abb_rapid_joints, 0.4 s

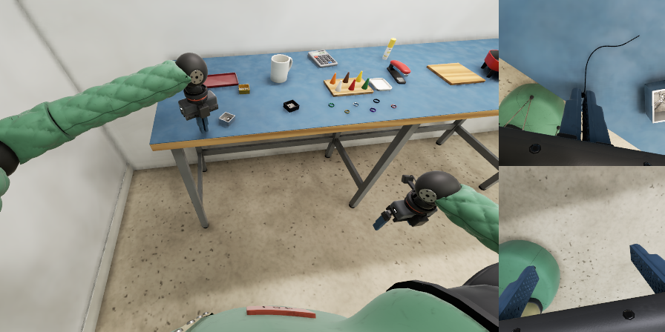R joints -45 57 24 134 56 -88 25, 369 -524 721, 0 0 -100, 0 -100 0, 110. L joints 71 34 -76 106 76 -97 94, 734 60 885, 0 0 -100, 42 -91 0, 4. Torso joints 638. Camera 135 -14 1392, 63 -9 -77, -14 -99 0
T_ROB_R: MoveAbsJ [-44.5,57.4,23.8,133.7,56.2,-88.4,25.1], vmax, fine, tool0;
T_ROB_R: g_MoveTo 110.0;
T_ROB_L: MoveAbsJ [71.3,33.9,-76.2,105.8,75.5,-96.9,94.3], vmax, fine, tool0;
T_ROB_L: g_MoveTo 4.2;
Set_torso [638.2];

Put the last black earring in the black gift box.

T_ROB_L: MoveAbsJ [74.7,33.9,-74.4,106.6,79.4,-99.9,95.2], vmax, fine, tool0;
T_ROB_L: g_MoveTo 0.2;
